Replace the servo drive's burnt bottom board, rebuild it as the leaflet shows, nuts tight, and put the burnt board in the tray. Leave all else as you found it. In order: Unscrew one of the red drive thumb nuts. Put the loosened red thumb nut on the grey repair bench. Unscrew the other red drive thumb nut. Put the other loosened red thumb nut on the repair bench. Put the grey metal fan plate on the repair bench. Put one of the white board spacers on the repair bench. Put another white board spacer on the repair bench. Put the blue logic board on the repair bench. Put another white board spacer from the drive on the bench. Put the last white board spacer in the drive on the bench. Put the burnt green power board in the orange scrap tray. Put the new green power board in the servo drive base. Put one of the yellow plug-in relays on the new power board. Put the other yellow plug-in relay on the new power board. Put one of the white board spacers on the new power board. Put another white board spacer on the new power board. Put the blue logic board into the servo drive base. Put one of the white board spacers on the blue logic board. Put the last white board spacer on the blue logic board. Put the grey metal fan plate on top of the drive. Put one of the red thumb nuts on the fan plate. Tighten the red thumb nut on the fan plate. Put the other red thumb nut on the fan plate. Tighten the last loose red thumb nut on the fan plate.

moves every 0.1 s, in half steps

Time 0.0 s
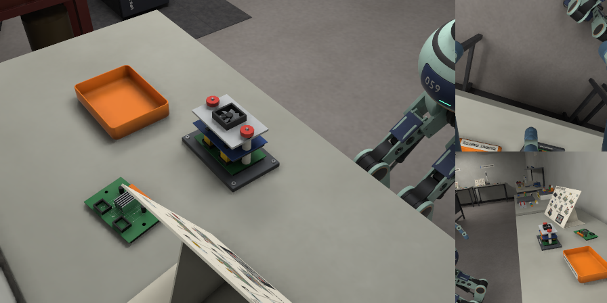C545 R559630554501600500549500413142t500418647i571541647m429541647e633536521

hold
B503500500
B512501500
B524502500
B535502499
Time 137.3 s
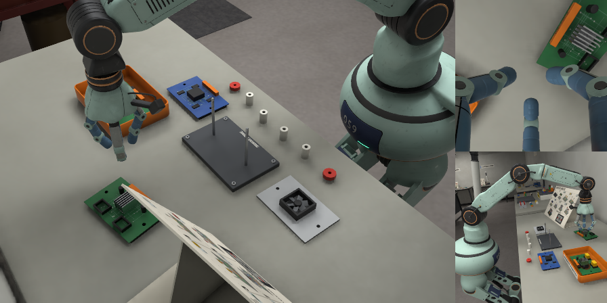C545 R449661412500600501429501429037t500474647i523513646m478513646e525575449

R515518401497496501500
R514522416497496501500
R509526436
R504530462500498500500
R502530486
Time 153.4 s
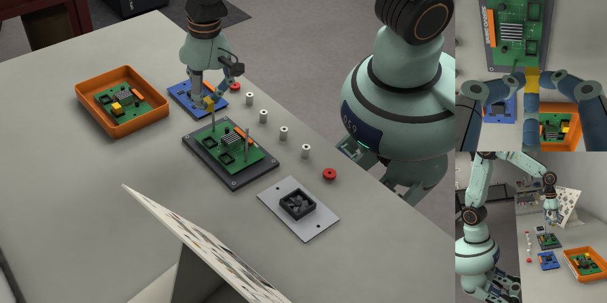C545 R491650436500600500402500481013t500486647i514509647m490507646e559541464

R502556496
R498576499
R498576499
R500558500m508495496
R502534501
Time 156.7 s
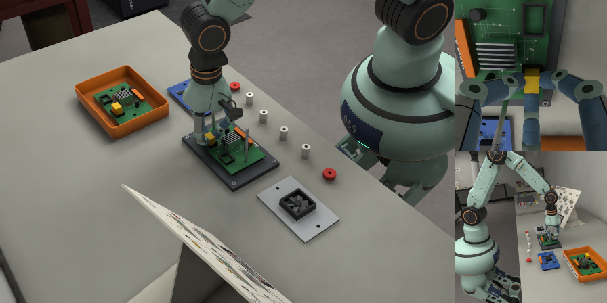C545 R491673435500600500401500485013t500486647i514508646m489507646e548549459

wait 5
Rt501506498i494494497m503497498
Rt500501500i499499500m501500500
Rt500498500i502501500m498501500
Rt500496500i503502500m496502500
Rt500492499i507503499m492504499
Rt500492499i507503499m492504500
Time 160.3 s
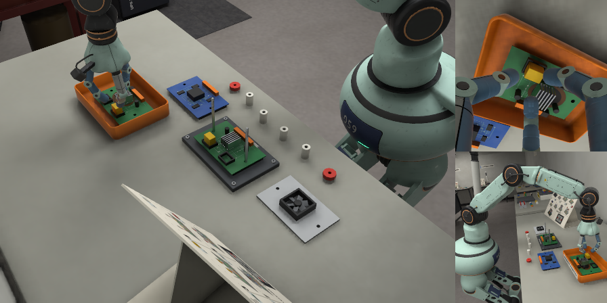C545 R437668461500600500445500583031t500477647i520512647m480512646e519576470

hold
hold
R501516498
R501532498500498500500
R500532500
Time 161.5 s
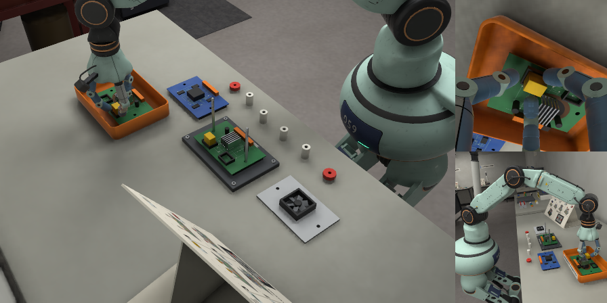C545 R437675461500600500444500583029t500478647i520511647m480511646e517578469

Rt500505500i495497500m504498500
Rt500505500i495497500m504497500
Rt500505500i495498500m504497500
Rt500505500i495497500m504497500
Rt500505500i500500499m500501500
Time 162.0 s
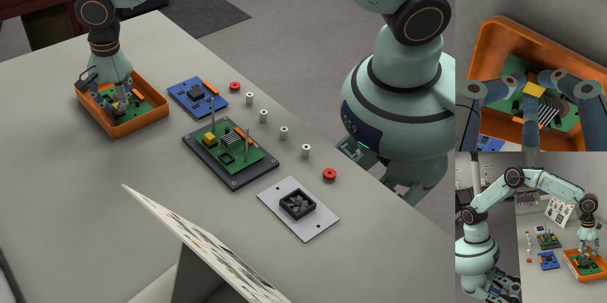C545 R437675461500600500444500583016t500486647i515508648m485508647e517578469

Rt500501499i496498498m503499499
Rt500504497i491496495m507496496
Rt500506496i487494494m512493494
R500496500t500508496i487494493m513493493
R500480500t500506498i489495495m511495495
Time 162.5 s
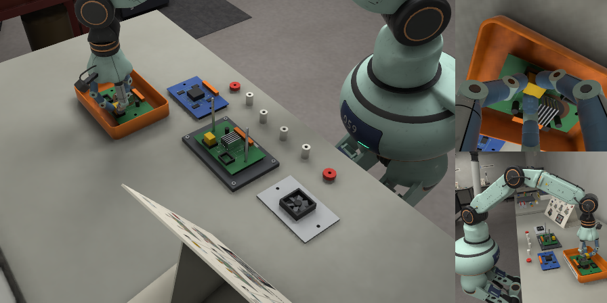C545 R437674461500600500444500583013t500488646i513507646m486507646e517578469

R503462497t500504498i491497496m509496496
R518450490
R534442478
R553442465
R568448456
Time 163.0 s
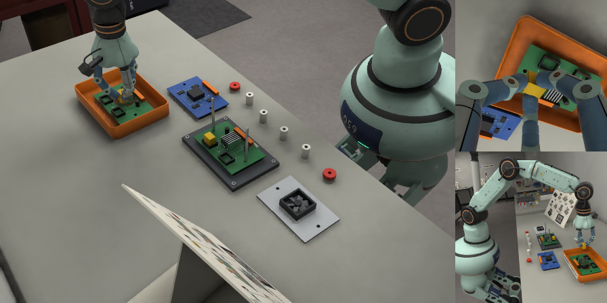C545 R445661457499600500444500583013t500487646i513507647m486507647e525567468

R576456454501502498500t500505498i490496496m511496495
R579462448t500506497i489496495m512495494
R579468448t500507497i488495494m513494494
R581472449
R583476448498502499500i487495494
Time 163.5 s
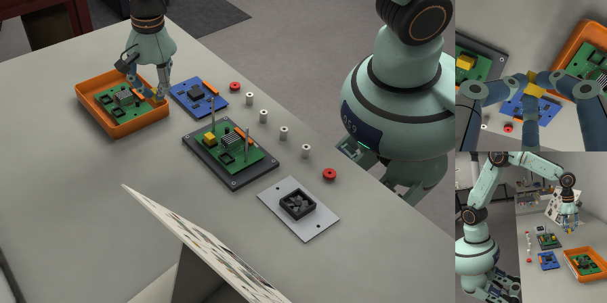C545 R466651443499600501445499583013t500488646i513507647m486507647e543551464

R584480446
R582482445
R582486445
R581492447
R581496449499502497500
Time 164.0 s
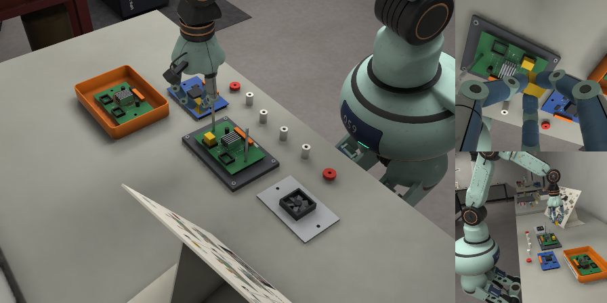C545 R490647429499600500445499584013t500488646i513507647m486507647e559542462

R566504457
R547514469
R523530484
R507546494t500503499i491498496m510497495
R500566500
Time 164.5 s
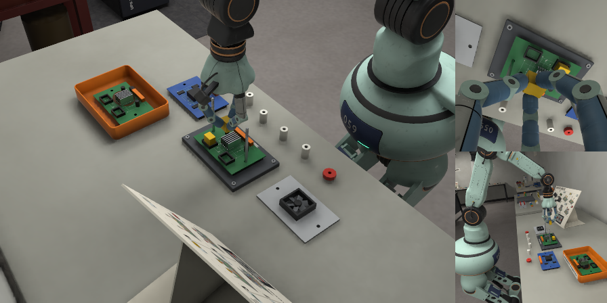C545 R501653422500600500446500584013t500488646i513507647m486507647e561541461

R500578500
R500568500t500504498i490497496m511497495
R500548500t500505497i489496494m512496494
R500524500t500506497i488496494m513495494
R500508500t500503498i490497495m510496495
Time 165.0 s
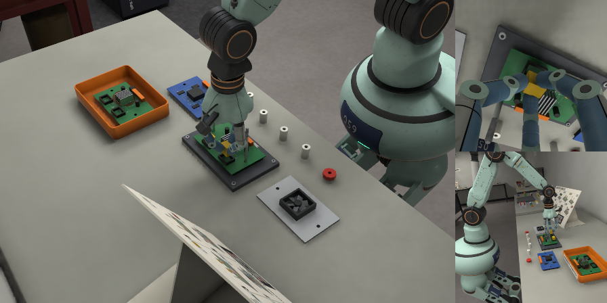C545 R501668422500600500446500584013t500488646i513507647m486507646e554546456

Rt500503499i490497496
hold
Rm511497495
R500504500500494500500
R499510502500490500500
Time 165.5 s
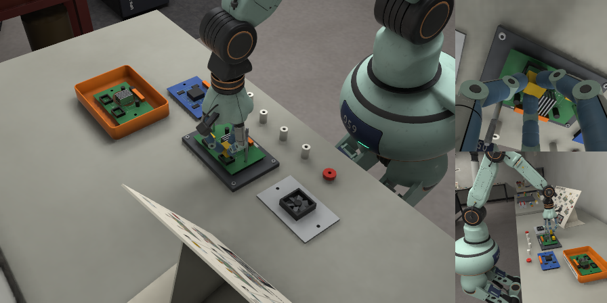C545 R501668422500600500444500583013t500487646i513507647m486507646e554546456

R499512502
R498510499500498500500
R498508499
R500510500
R502510501
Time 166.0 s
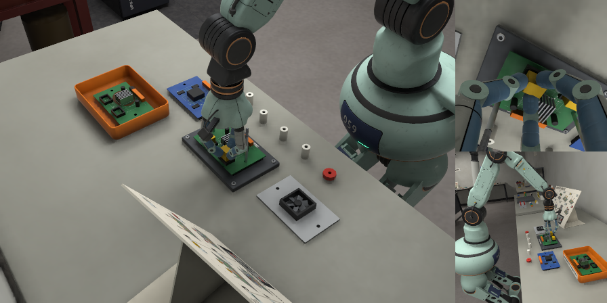C545 R501671422500600500442500581013t500487646i513507647m486508646e553547455

R500510500
R500508500
R500508500
R500508500
R500500500t500505498i488497495m512496495
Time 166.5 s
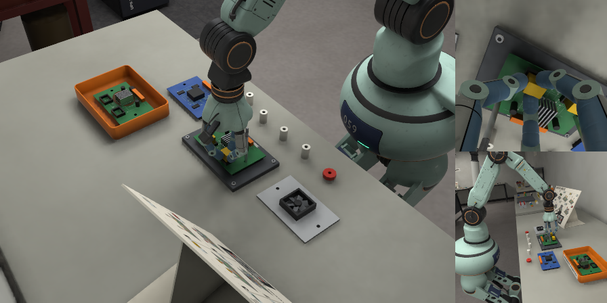C545 R501673422500600500442500581013t500487646i513507647m486507646e552548455

Ri487497494
Rm512496494
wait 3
Rt500504498i489497495m510497496
Rt500502499i495499498m504499498
Rt500499500i501500500m499500500
Rt500497500i502501500m498501500
Rt500495500i504502500m496502500
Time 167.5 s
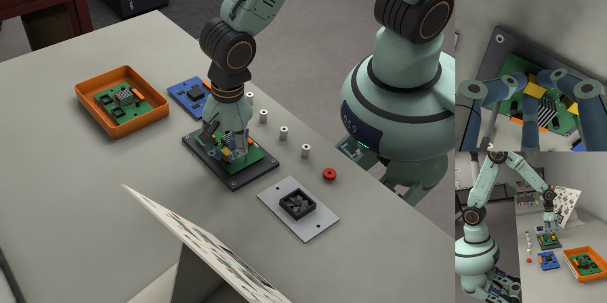C545 R501673422500600500442500581017t500486646i515508647m484508646e552548455

Rt500490500i507505499m493505500
hold
Ri504503500m497502500
R500498500i501501500
R500484500m501500500
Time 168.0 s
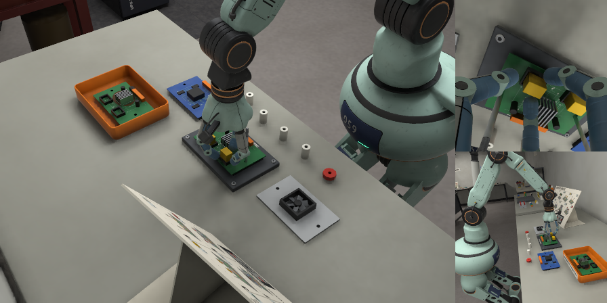C545 R501672422500600500442500581032t500476646i521512646m479512646e552548455

R500464500
R500438500
R500420500
R502424501
R502440501500498500500
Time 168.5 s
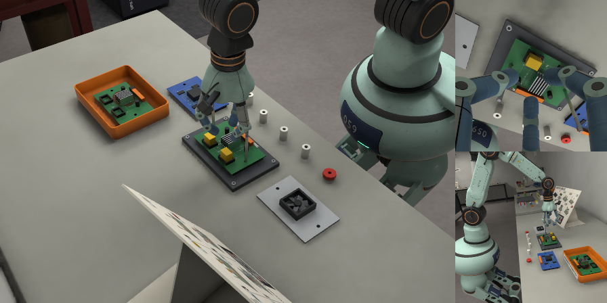C545 R501655422500600500442500581032t500476646i521512646m480512646e560542460

R508460512502488501500
R516476527503474499500
R527492547501448498500
R534502564500422500500
R538508570500408500500
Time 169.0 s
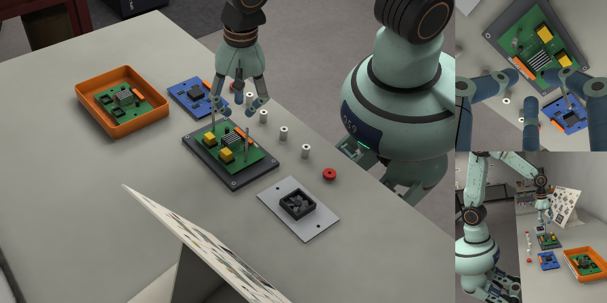C545 R507651434499600500411500546032t500476646i521512646m480512646e568537466

R537512568503404499500
R535518562503402499500
R534522560503400499500
R532528559502402501500
R531534558502404501500
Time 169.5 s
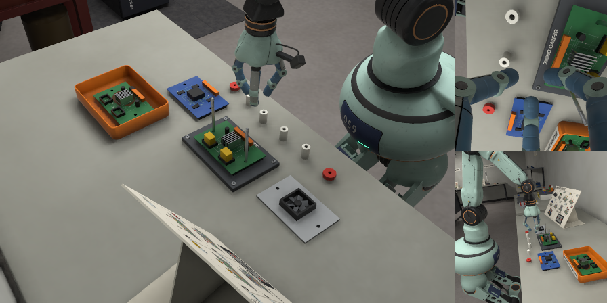C545 R517657451499600499410499456032t500476646i521512646m480512646e576534472

R529546553503410499500
R526558545503420499500
R515556529503444499500
R506546511502472501500
R504528502500488500500
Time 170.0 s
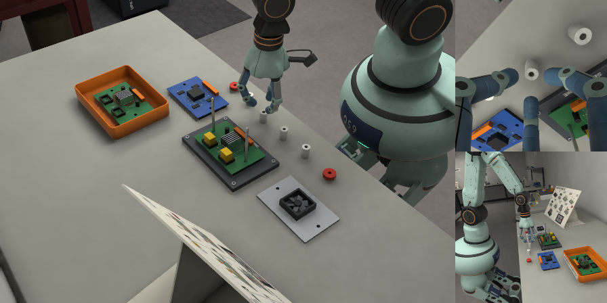C545 R521670459500600500445500417032t500476646i521512646m480512646e570536471

R500510500
hold
hold
R501518498
R501536498
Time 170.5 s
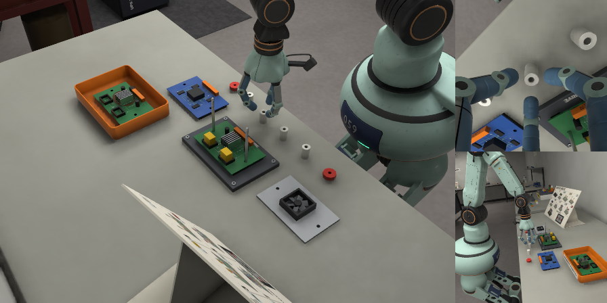C545 R521673459500600500445500416032t500476646i521512646m480512646e568537470

R500536500
R500526500
R502514501
hold
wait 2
Rt500504500i496498500m504498500
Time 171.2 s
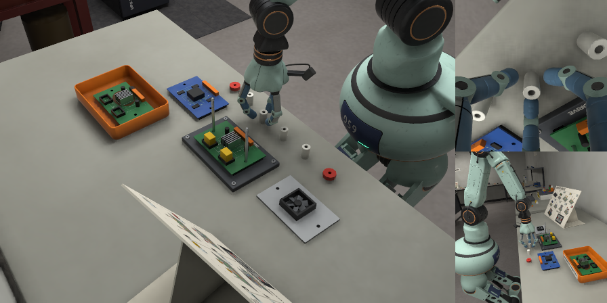C545 R521678459500600500445500416032t500476646i521512646m480512646e562539468

hold
Rt500504500i496498500
Rt500504500i496498500m504498500
Rt500504500i496498500m504498500
Rt500504500i496498500
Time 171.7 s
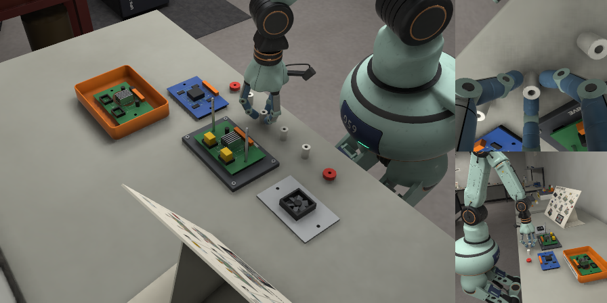C545 R521678459500600500445500416020t500482646i515509647m485509646e562539468

Rt500504500i496497500m504498500
Rt500504500i496497500m504498500
Rt500501500i499499499m501499499
Rt500503498i494497497m505497497
Rt500506496i490495494m509495494
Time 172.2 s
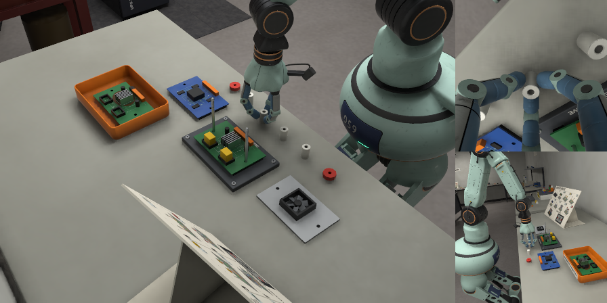C545 R521678459500600500445500416014t500485646i513508647m487507646e562539468

Rt500508496i489494494m511494494
R500490500m510494495
R498474499
R491452496
R478434490
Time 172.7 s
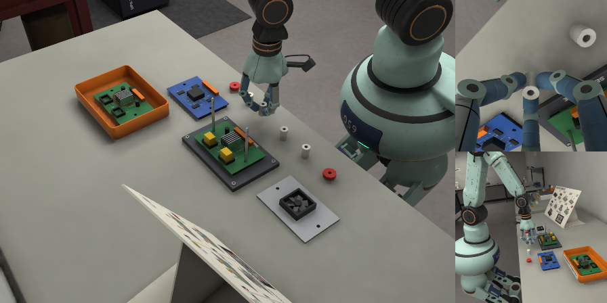C545 R520670458500600500445500416013t500485646i512507646m488507646e567537470

R464428482
R452428476
R443432472
R439440470
R435446468
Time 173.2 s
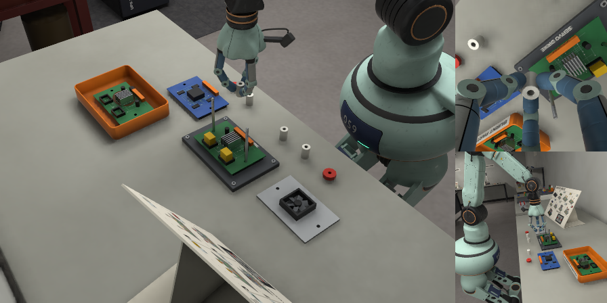C545 R505652451500600500445500416013t500485646i512507646m488507646e572535471

R434452467
R441466471
R455480477
R474498486
R487514494
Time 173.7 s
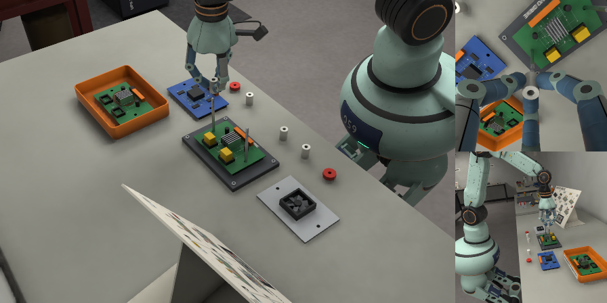C545 R493646445500600500445500416013t500485646i512507646m488507646e564538468

R496518498
R500510500
hold
hold
Ri491493495m510496495
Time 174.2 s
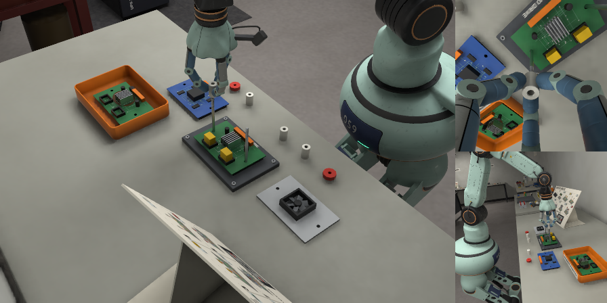C545 R493648445500600500445500416013t500485646i512507646m488507646e563539468

R500502500
R500504500
R500506500
R500508500
R500508500
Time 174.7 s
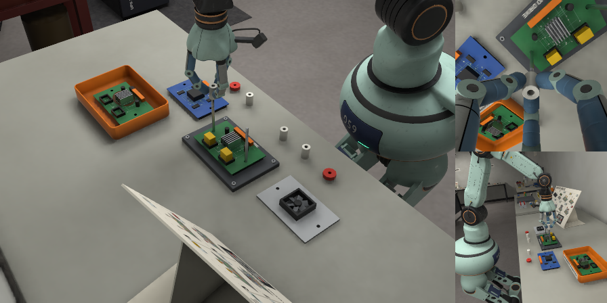C545 R493650445500600500445500416013t500485646i513507646m488507646e562539467

R500508500
R500506500
R500508500
hold
Ri490494494m509494495
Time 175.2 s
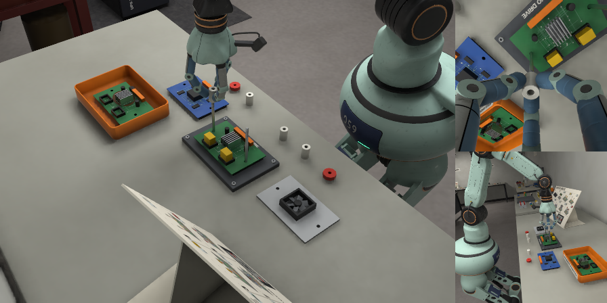C545 R493651445500600500445500416013t500485646i513507646m488507646e561540467

R499500502
hold
R500500500
R500512500
R500530500
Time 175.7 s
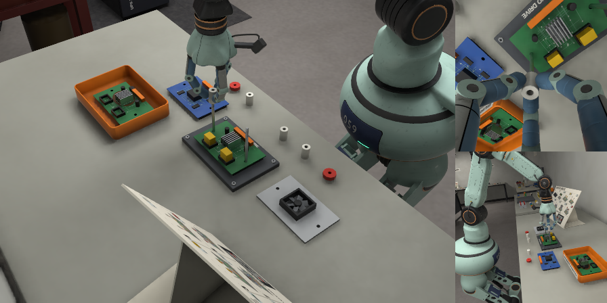C545 R493653445500600500445500416013t500485646i512507646m488507646e561540467

R500548500
R500558500
R499562502
R499562502
R502554501
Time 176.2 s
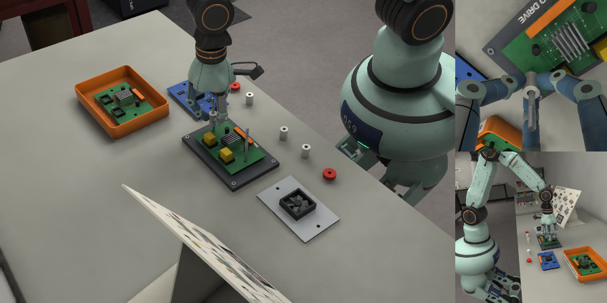C545 R493669445500600500445500416013t500486646i513507646m488507646e552545464

R502538501
R500520500
R500510500
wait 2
Rt500506498i493496497m507496497
Rt500502499i498499499m502499499
Rt500499500i501500500m499501500
Rt500497500i503501500m497502500
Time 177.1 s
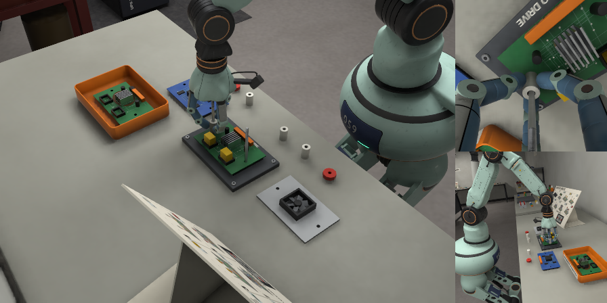C545 R493673445500600500445500416015t500485646i513508646m487508646e549547463

Rt500495500i504502500m496502500
Rt500492500i507504500m493504500
Rt500494500i505503500
hold
R500496500
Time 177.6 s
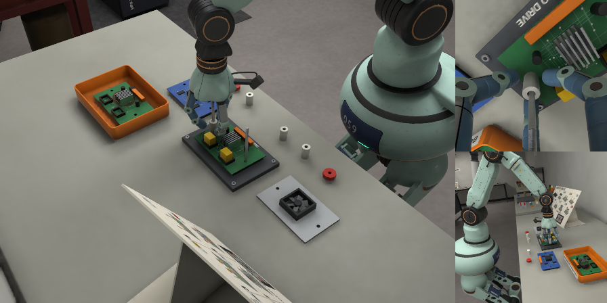C545 R493673445500600500445500416030t500477646i520511646m480512646e549547463

R500480500
R500458500
R502434501
R502418501
R502422501
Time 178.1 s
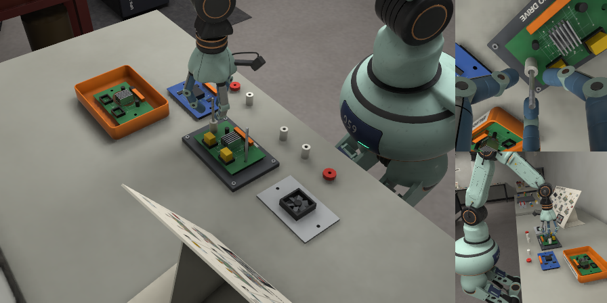C545 R493660445500600500445500416031t500477646i520511646m479512646e557542466

R502436501500502500500
R515456500500508500500
R533476500501514498500
R554496498501520498500
R569508499500528500500
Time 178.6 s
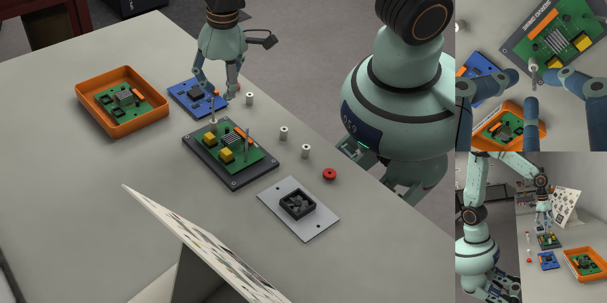C545 R500650445500600500437500422031t500477646i520511646m479512646e568537469

R571516499500534500500
R564520499500534500500
R560524499498534499500
R560528499499534497500
R558532498501534498500
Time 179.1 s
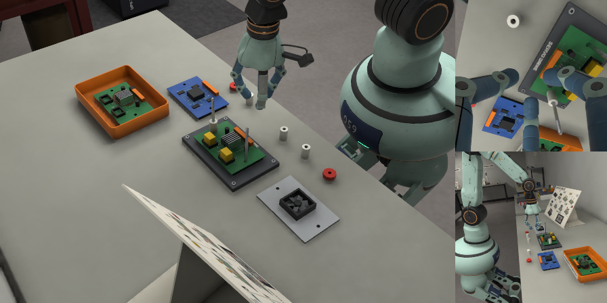C545 R518655445500600500415500447031t500477646i520511646m479512646e577534471

R558536498500534500500
R555546499498530499500
R548554500498526499500
R529550500500518500500
R511538501500508500500
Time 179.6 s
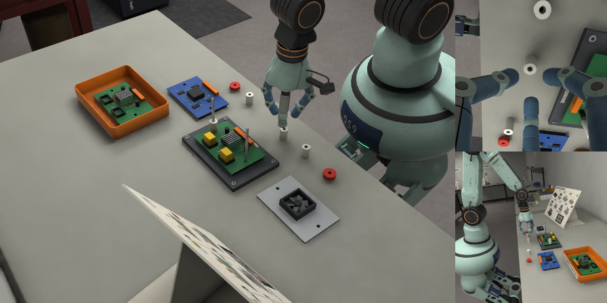C545 R531668445499600501405500470031t500477646i520511646m479512646e576534470

R502522501
hold
R500500500
hold
R500504500
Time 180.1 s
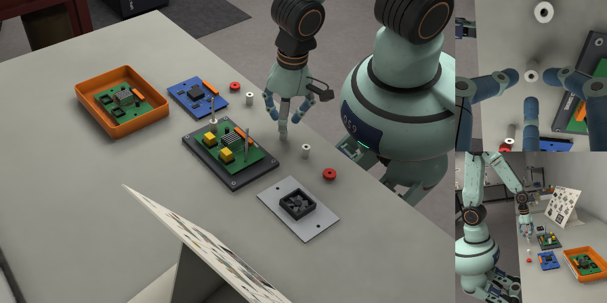C545 R532671445499600500404500471031t500477646i520511646m479512646e573535469

R500520500
R503534499
R501534498
R500526500
R500514500
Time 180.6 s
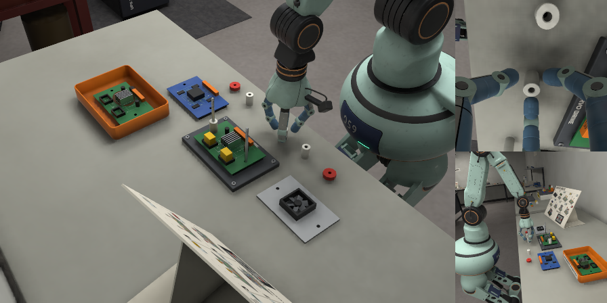C545 R532678445500600500404500471031t500477646i520511646m479512646e567538465

R500504500
hold
hold
Rt500504500i496498500m503498500
hold
hold
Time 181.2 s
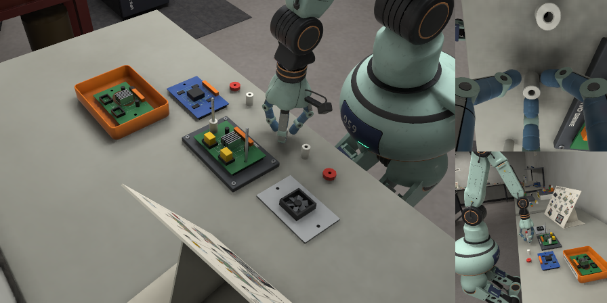C545 R532678445500600500404500471025t500480646i517510646m482511646e566538465

Rt500504500i496498500m503498500
Rt500504500m503498500
Ri496498500m503498500
Rt500504500i496498500m504498500
Rt500504500i496498500
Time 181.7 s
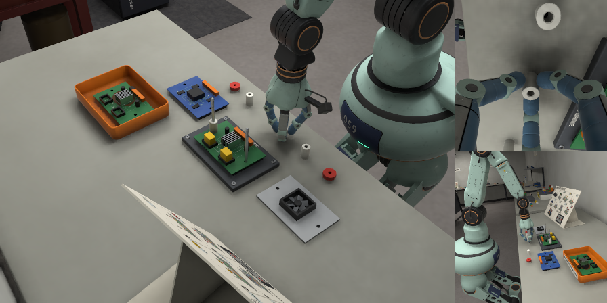C545 R532678445500600500404500471016t500485646i513508647m485508646e566538465

Rt500502500i501500500m504498500
Rt500502499i497498498m503498498
Rt500505497i492495495m507496496
Rt500506497i489494495m508495495
R500492500t500505498i492496497m506496497
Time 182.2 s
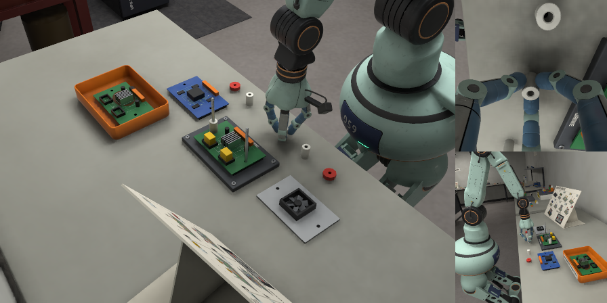C545 R532678445500600500404500471013t500486646i512507646m487508646e566538465

R500474500t500505498
R494452493i493496496
R484434482t500505497
R472428470t500506497i492496495m507496496
R461428460t500507496i491495495m508495495
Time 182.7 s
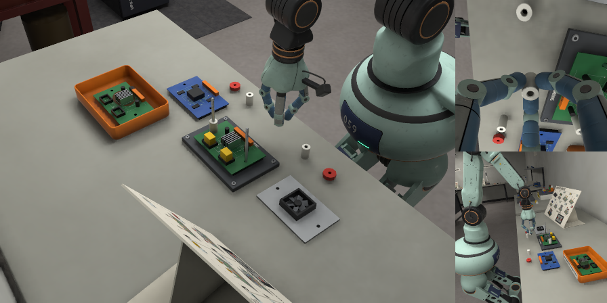C545 R527663440499600500404499471013t500486646i512507646m486508646e576534470

R455432453i490495495m509495495
R453438450
R450446446t500507497
R450452446
R454464452
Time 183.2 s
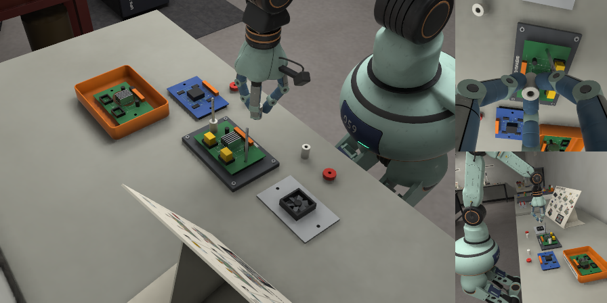C545 R514647426500600501404500471013t500486646i512507646m487508646e574535468

R466482464
R478498477
R490514489
R498518499
hold
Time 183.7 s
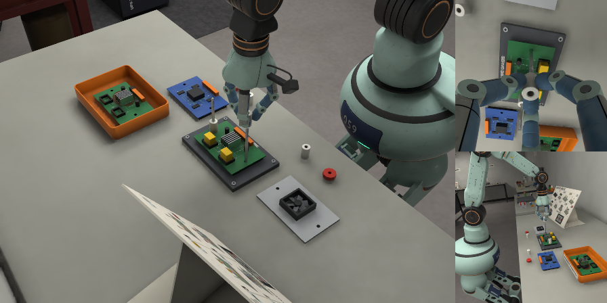C545 R510648421500600501404500471013t500486646i512507646m487508646e569537464

hold
R500500500
hold
R501502498
R501506498
R501510498
